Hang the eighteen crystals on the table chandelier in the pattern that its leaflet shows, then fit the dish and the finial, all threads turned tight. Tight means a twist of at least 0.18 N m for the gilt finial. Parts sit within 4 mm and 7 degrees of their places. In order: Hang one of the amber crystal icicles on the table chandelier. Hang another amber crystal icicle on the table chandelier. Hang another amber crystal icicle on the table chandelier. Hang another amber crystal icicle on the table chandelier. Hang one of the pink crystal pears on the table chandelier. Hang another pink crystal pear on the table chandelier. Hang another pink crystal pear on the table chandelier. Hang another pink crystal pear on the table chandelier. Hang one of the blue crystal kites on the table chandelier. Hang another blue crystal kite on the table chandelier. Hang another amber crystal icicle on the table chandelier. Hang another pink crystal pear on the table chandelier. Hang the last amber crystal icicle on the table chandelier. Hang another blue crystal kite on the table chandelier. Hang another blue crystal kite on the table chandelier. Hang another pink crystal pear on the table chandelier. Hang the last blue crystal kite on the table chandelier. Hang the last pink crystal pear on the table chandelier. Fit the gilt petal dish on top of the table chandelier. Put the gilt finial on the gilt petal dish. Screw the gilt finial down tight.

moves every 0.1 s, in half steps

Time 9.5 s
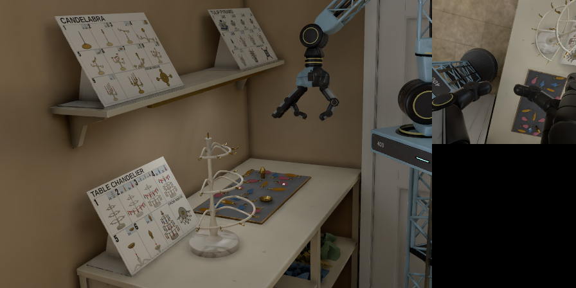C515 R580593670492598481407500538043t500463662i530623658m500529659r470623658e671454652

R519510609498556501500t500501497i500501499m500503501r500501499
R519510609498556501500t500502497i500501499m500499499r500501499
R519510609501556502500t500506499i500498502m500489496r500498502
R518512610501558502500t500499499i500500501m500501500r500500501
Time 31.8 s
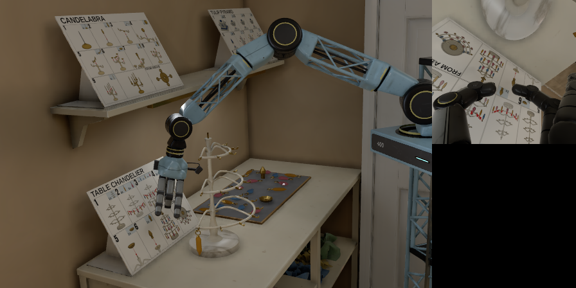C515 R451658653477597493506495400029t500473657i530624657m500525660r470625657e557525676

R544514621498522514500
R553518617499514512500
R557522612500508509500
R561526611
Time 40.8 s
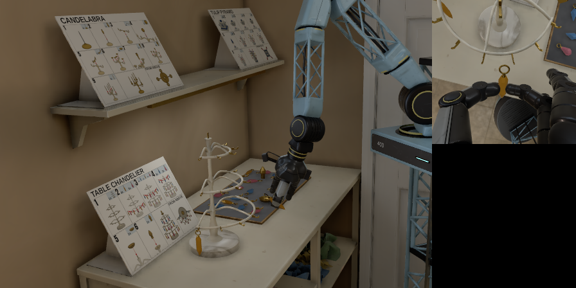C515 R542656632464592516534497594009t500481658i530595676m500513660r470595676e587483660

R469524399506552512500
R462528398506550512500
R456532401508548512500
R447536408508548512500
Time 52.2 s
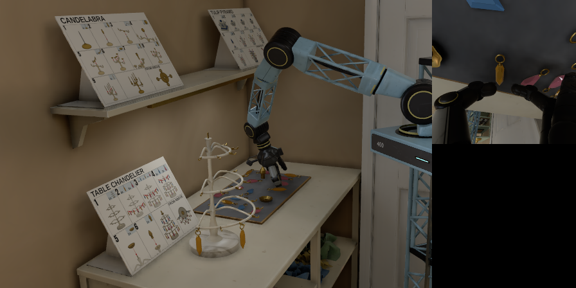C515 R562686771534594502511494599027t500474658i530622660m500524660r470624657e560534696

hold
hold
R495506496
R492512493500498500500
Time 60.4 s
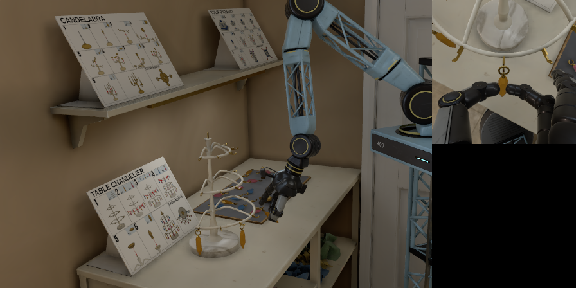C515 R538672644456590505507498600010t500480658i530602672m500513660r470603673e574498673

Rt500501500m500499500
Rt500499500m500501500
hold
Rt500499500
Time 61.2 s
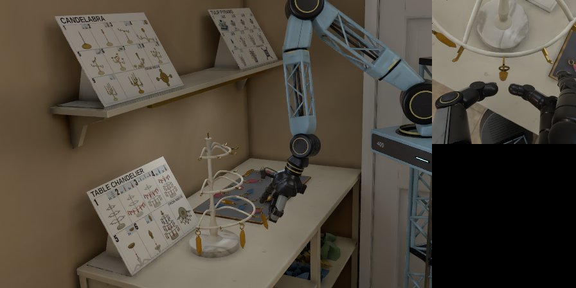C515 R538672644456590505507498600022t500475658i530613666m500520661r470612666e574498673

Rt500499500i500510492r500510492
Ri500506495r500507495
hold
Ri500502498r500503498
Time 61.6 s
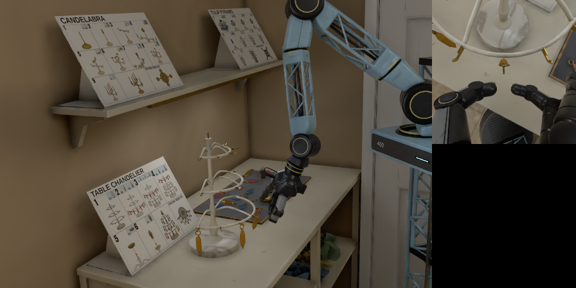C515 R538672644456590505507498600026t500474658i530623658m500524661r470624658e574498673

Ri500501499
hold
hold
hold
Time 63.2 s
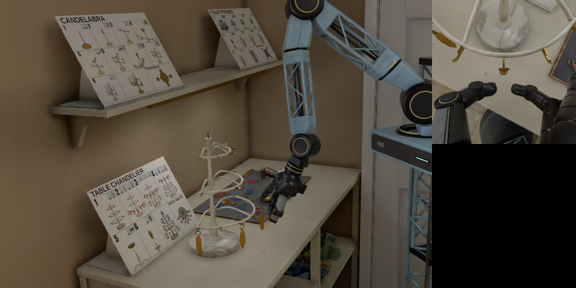C515 R538672644456590505507498600026t500474658i530624657m500524661r470625657e574498673

hold
hold
hold
hold
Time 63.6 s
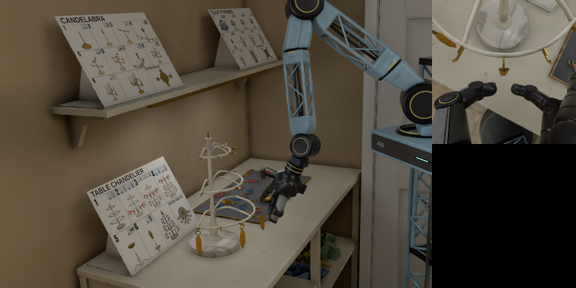C515 R538672644456590505507498600026t500474658i530624657m500524661r470625657e574498673

hold
hold
hold
hold
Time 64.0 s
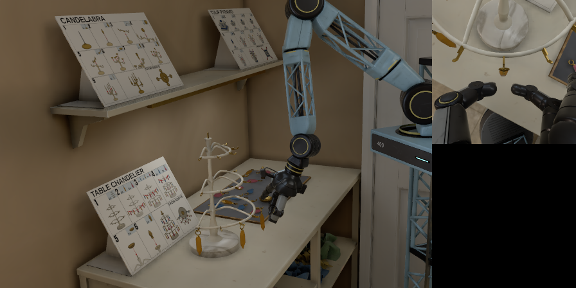C515 R538672644456590505507498600026t500474658i530624657m500524661r470625657e574498673

hold
hold
hold
hold
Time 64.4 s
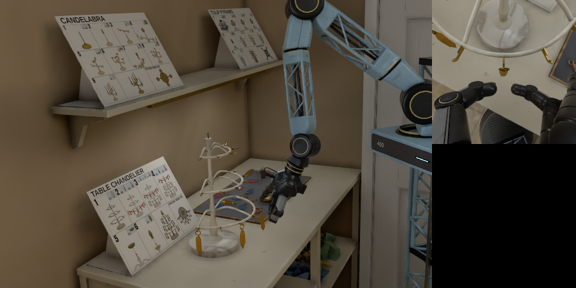C515 R538672644456590505507498600026t500474658i530624657m500524661r470625657e574498673

hold
hold
hold
hold
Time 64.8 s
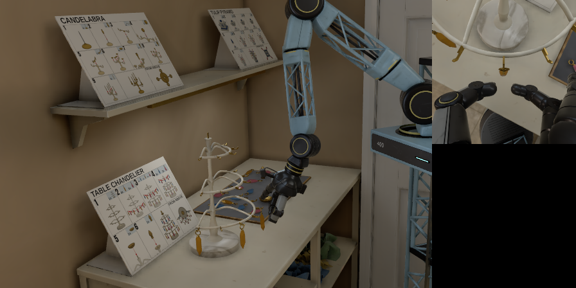C515 R538672644456590505507498600026t500474658i530624657m500524661r470625657e574498673

hold
hold
hold
hold
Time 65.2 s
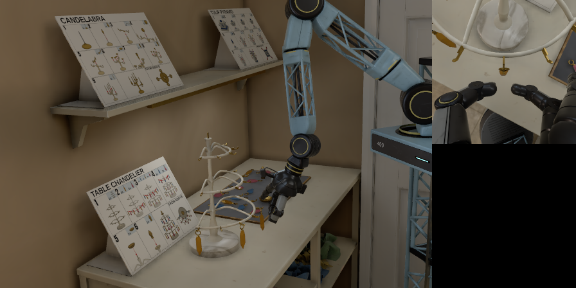C515 R538672644456590505507498600026t500474658i530624657m500524661r470625657e574498673

hold
hold
hold
hold
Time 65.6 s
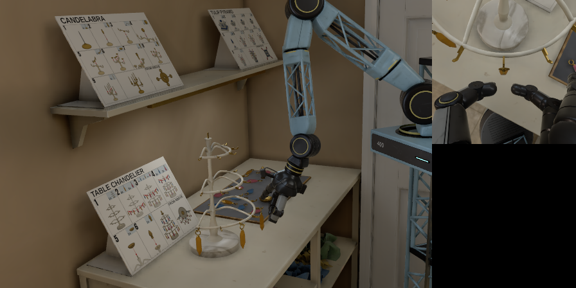C515 R538672644456590505507498600026t500474658i530624657m500524661r470625657e574498673

hold
hold
hold
hold
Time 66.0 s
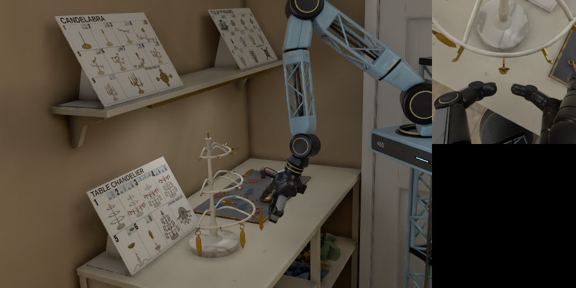C515 R538672644456590505507498600026t500474658i530624657m500524661r470625657e574498673

hold
hold
hold
hold
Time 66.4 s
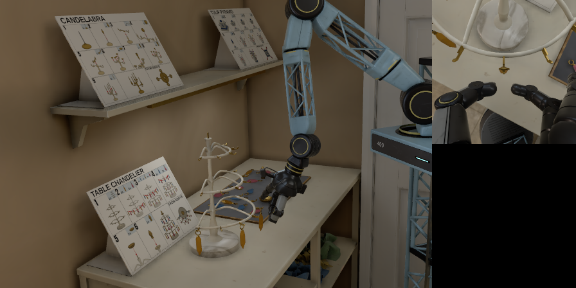C515 R538672644456590505507498600026t500474658i530624657m500524661r470625657e574498673

hold
hold
hold
hold
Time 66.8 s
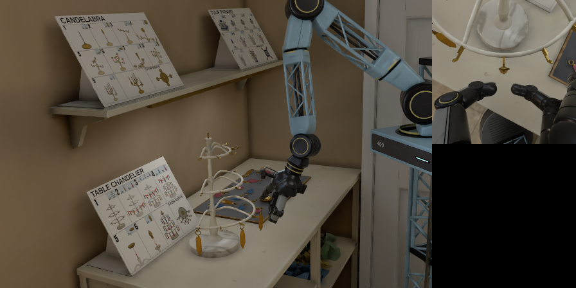C515 R538672644456590505507498600026t500474658i530624657m500524661r470625657e574498673

R504492500t500499500
R508484503500498500500
R516474510501488497500
R523472524501476493500
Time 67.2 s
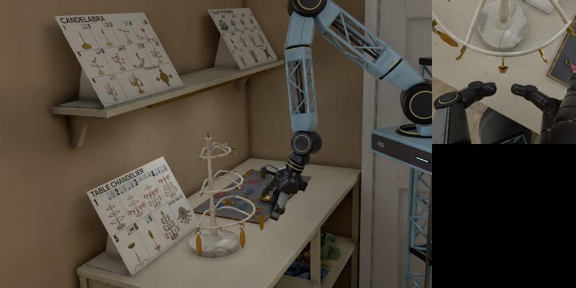C515 R540669645457590504504497600027t500474658i530624657m500524661r470625657e577495673

R527476549502462486500
R530484572503452480500
R531492587504448478500
R529496593506446477500
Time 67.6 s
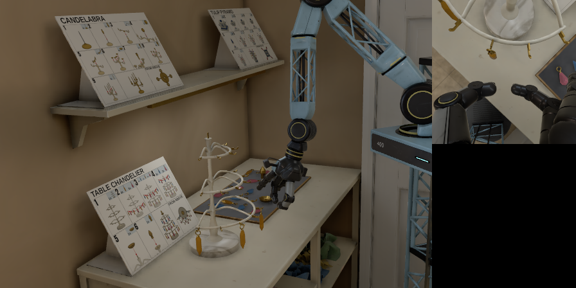C515 R546665658468595495473496596027t500473658i530624657m500524661r470625657e588488681

R529500597508446476500
R528502600512446476500
R529504602516448478500
R527504603517448480500
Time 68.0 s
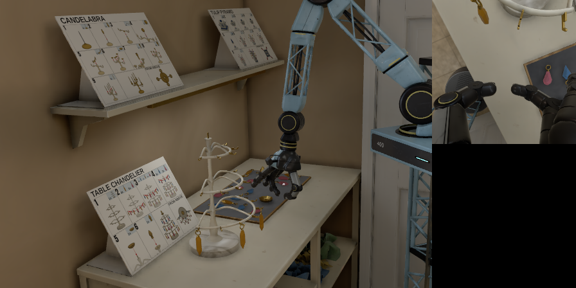C515 R553666678486599494438496578027t500473658i530624657m500524661r470625657e592485685

R528504604519448484500
R529506606520450486500
R529508606522450486500
R529508606523448488500
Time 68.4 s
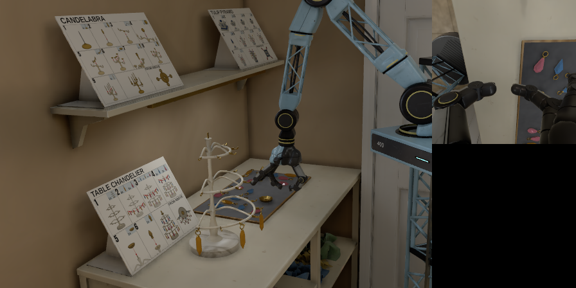C515 R559667700497600503414495550027t500473658i530624657m500524661r470625657e591486685

R528508607522448491500
R527508610521450494500
R527510610523450497500
R527512610522448500500
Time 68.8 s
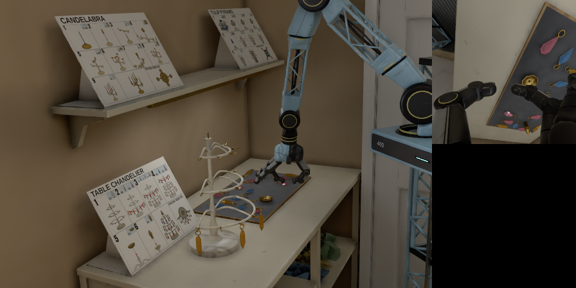C515 R565668723497599517401495515027t500473658i530624657m500524661r470625657e588489686

R527512610521448501500
R527512614521450501500
R527514614518450504500
R522516614516450505500
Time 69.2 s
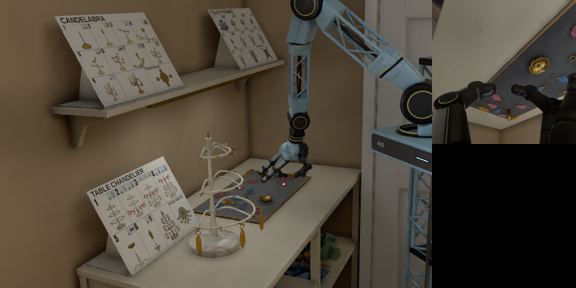C515 R570671746489596527403495478027t500473658i530624657m500524661r470625657e583495690

R523516616514448506500
R520518615512448505500
R520520613508448507500
R520520613505450506500e525546597
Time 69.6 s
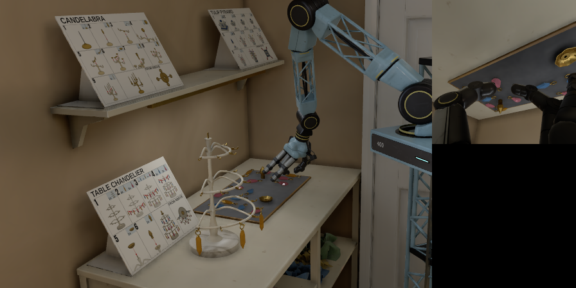C515 R575674769476593527418495443027t500473658i530624657m500524661r470625657e584503706

R517522613504450507500
R512524608503450505500
R511526606499450503500
R510526607498450501500
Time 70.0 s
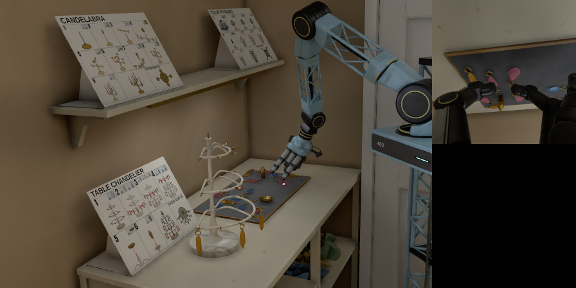C515 R578679792465592517443494418027t500473658i530624657m500524661r470625657e591514725

R508528604497450499500
R507530597498452496500
R504526579498460496500
R502520557499470498500
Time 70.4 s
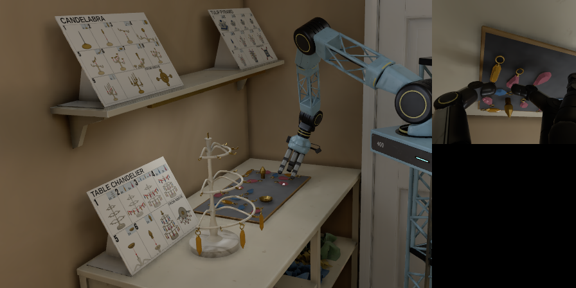C515 R579685811464593503474493404027t500473658i530624657m500524661r470625657e594529739

R502512535501482497500
R501506520502490499500
R499502507
hold
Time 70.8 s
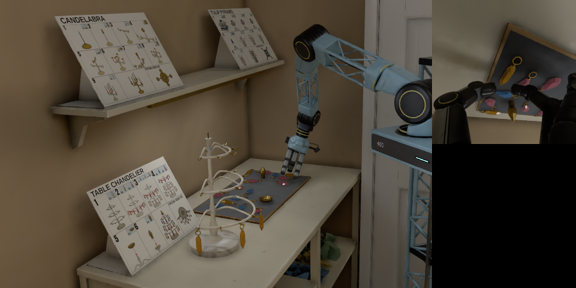C515 R580687816465594499483493402027t500473658i530624657m500524661r470625657e594534742

R500500500500500500500
hold
hold
R502506495500502500500
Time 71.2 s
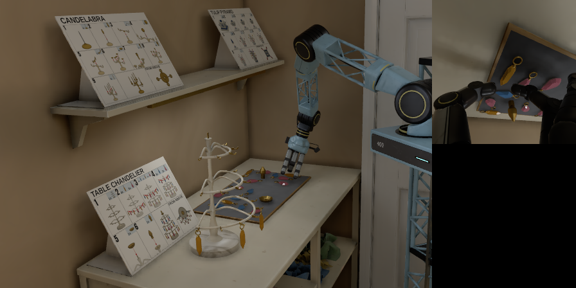C515 R579687816465594499483493402027t500473658i530624657m500524661r470625657e594534742

R504512489500504500500
R503518487
R503520492502502499500
R502522495
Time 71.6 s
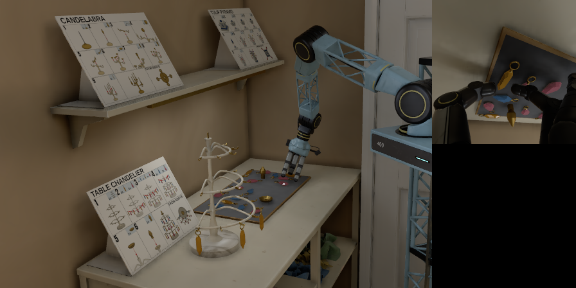C515 R580690814465594500481493402027t500473658i530624657m500524661r470625657e594535742

R501520497
R499516498
R500510500
R499506498
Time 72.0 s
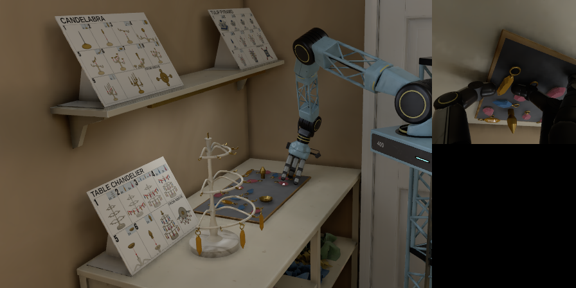C515 R580693814466594501481494402027t500474657i530624657m500524661r470625657e593537743

hold
R501506497498500501500
hold
Rt500501501m500497499
Rt500504501m500494499
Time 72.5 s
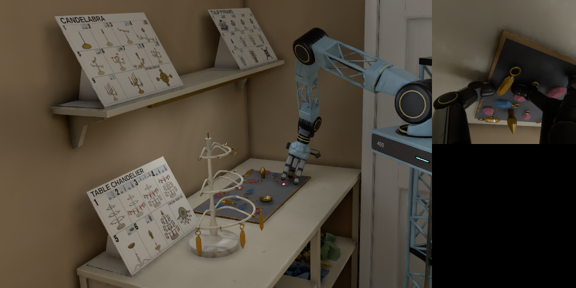C515 R580693814465594501481494402026t500474657i530624657m500523661r470625657e593537743

hold
Rt500504501m500495500
Rt500503501m500495500
Rm500495500
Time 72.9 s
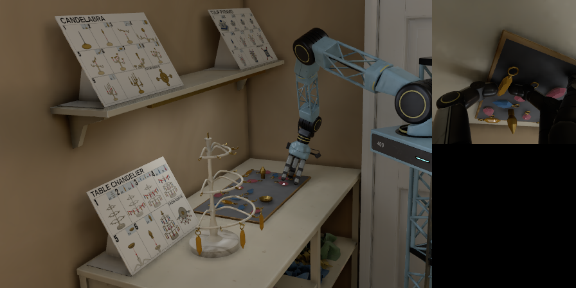C515 R580693814465594501481494402016t500478657i530624657m500517660r470625657e593537743

Rt500503501m500495500
Rt500503501m500495500
Rt500500501m500499499
Rt500502499i500496503m500496497r500498502
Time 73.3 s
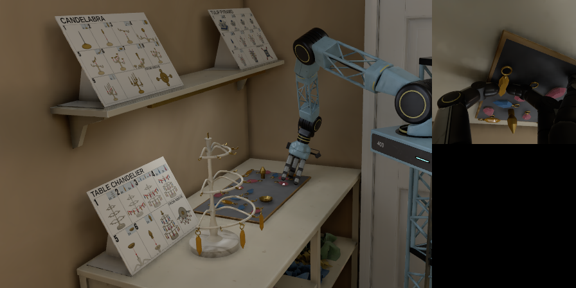C515 R580693814465594501481494402012t500479658i530624657m500514661r470625657e593537743

R498506496t500504498i500493506m500492495r500493506
Rt500505498i500492506r500491508
Rt500506498i500492506m500491496r500491507
Ri500492506r500492506
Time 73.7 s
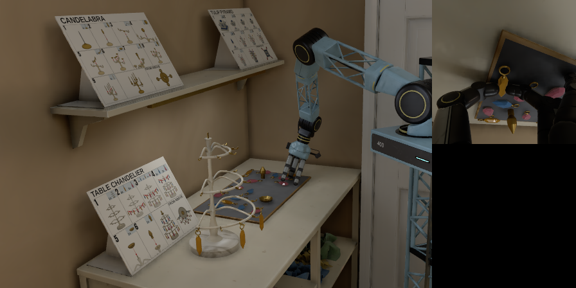C515 R580693814465594500481494402010t500479657i530619661m500512659r470617664e593537743

Ri500492506r500492506
Rr500492505
Ri500492506r500492505
Rr500496503
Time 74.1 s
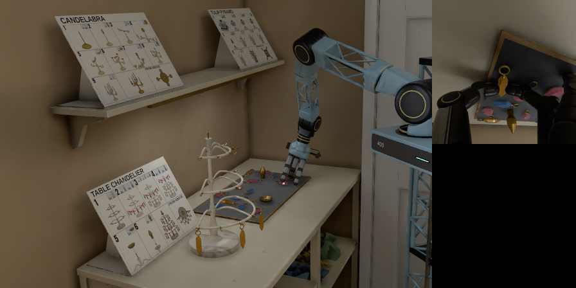C515 R580693814465594499481493402010t500479657i530617663m500512659r470610669e593538743

Ri500492505r500493504
R500504500
R500498500i500492505r500498501
R499488503t500507497i500492505m500491496
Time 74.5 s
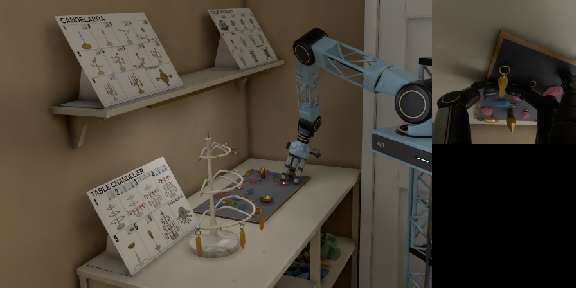C515 R580693813465594498481491402010t500480657i530613665m500512659r470605672e594537743

R498472501504502498500i500492505
R496456493503508496500t500506497i500492505m500492497
R489452470500520491500t500504498i500494504m500495498
R479460446497532486500t500503499i500495503m500496499r500506496
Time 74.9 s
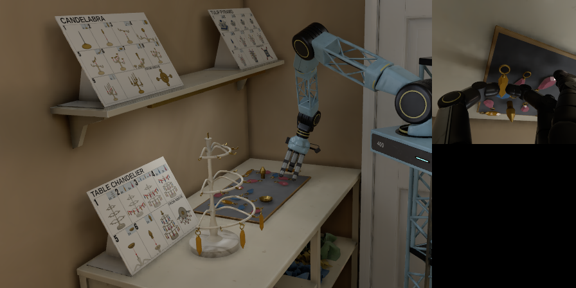C515 R580686812467594501475493403010t500480657i530605671m500513660r470603673e591531738

R467468422495540482500i500495503m500495498
R464474411493544481500t500504498i500494503m500494497
R463476405490544480500t500505497i500495503m500493496
R463482405490544480500t500506497i500495503m500492496r500504498
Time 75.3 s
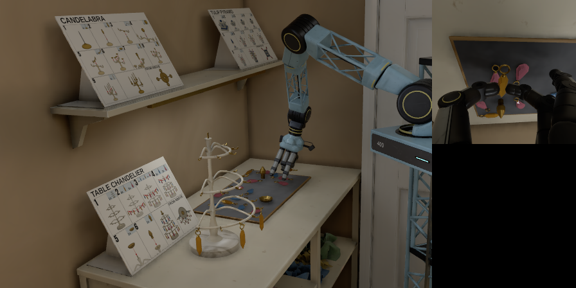C515 R573680795480598505447493416010t500480658i530599674m500513660r470605672e578523718

R462484407489542483500m500491496
R462486407487542484500i500497501
R461486405486542485500t500507497m500490496r500500499
R460490404484542486500r500498501e456506408
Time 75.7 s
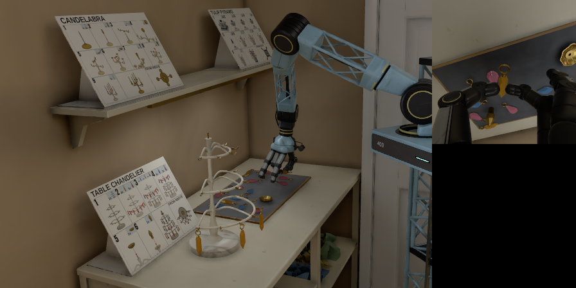C515 R565677776491600501423494436009t500480658i530595676m500512660r470607670e566522697

R459490402483542488500r500496502e465506417
R460490404483544488500t500507496r500493504e469508422
R454490400481544489500e473508429
R453492398479546490500
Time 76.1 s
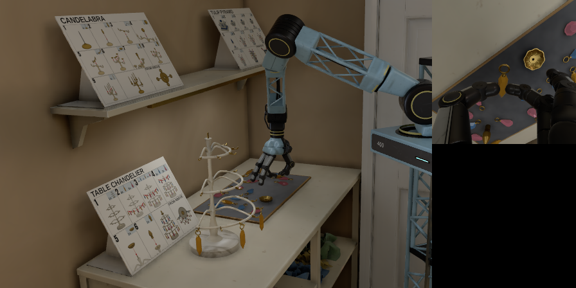C515 R557675755498600491407495464009t500480658i530594676m500512661r470601674e559523680

R454492400477546494500
R454494400476548497500r500498501
R452492401477548498500
R451492399475548499500
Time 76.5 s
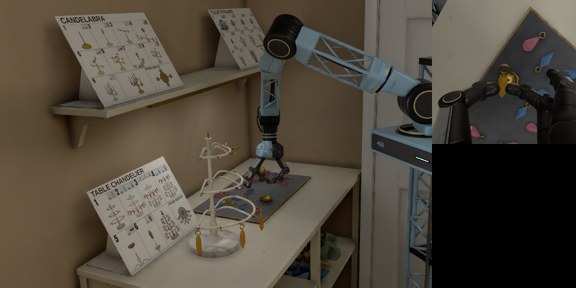C515 R547673734496597477400495498009t500480658i530594676m500512661r470599675e557523670

R451492399476548501500
R451494399475548504500
R451492399476548506500
R451492399475550508500
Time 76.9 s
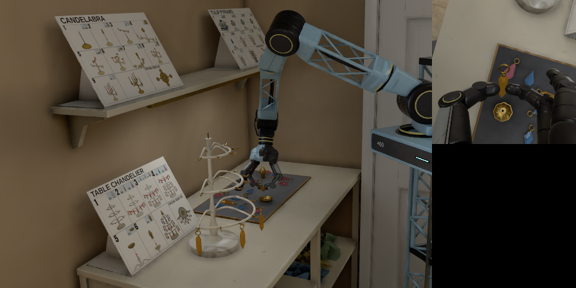C515 R536672713484592465406496533009t500480658i530594676m500512661r470599675e558519664

R451490404479548511500
R454490409480544513500
R462490425483536511500
R472494445488526508500
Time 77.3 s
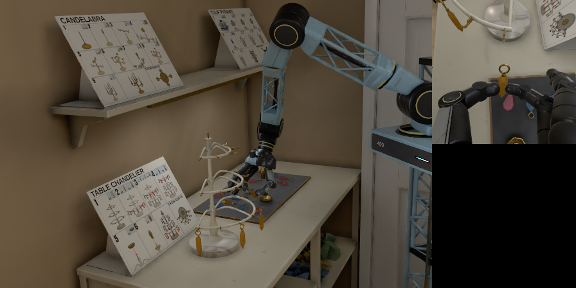C515 R527669694466585460420497560009t500480658i530595676m500512661r470599675e561513660

R484496468494516505500
R491496482496510505500t500506497m500492496r500499500
R496498493t500504497m500495497
Rt500504498i500503499m500496498r500500499
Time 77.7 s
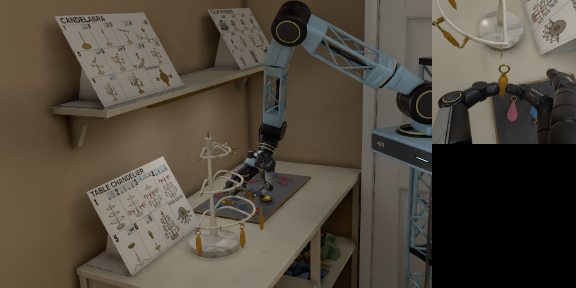C515 R524669689461583460426497567009t500480658i530594676m500512661r470597675e562512659

Ri500505498r500502499
Ri500506498r500503498
R501500497i500505498r500504498
R495500491501498502500
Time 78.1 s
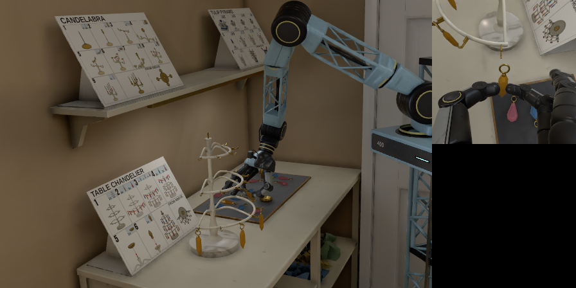C515 R524669689461583460426497567009t500480658i530601674m500513661r470600674e562512659

R491502482502496504500
R490504480502496504500
R492506484502498504500
R492506488
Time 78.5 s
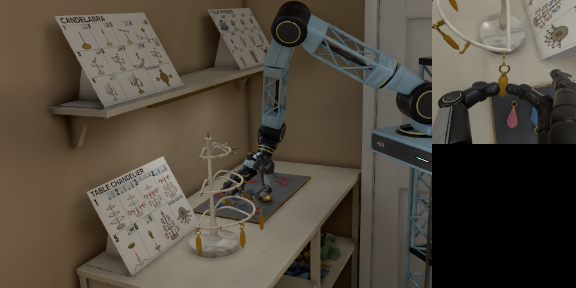C515 R522670686460582460424494565009t500480658i530601673m500513661r470601673e561512657

R495506489499498503500
R495508491
R497510495498500501500
R495510496497502499500
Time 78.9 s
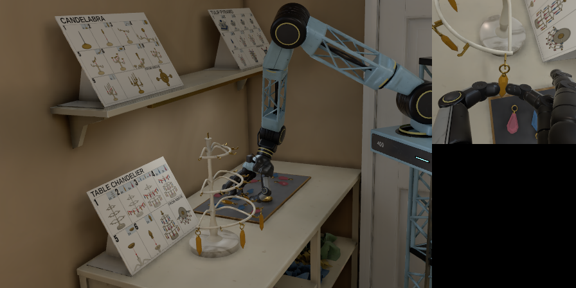C515 R521671684459582459424494565009t500480658i530601673m500513661r470601673e561514657

R497510495497502499500
R498506496497502499500
R499504498
hold
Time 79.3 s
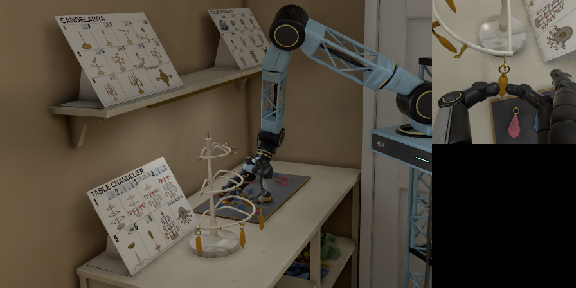C515 R520673683459581458425496566009t500480658i530601673m500513661r470601673e560515658

hold
hold
Rt500502499m500497499
Rt500499500m500499500
Rm500501500
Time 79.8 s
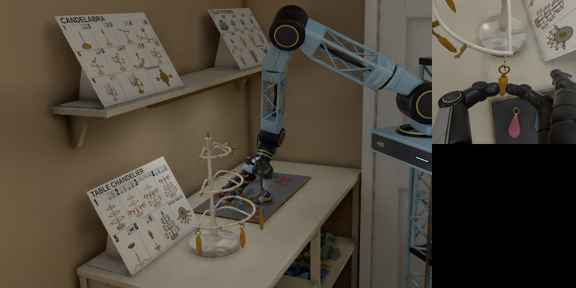C515 R520673683459581458425496566010t500480658i530601673m500513661r470601673e560515658

Rt500499500
Rt500499500m500502500
Rt500498500i500504498m500503500r500504498
Rt500495500i500513492m500507500r500513492
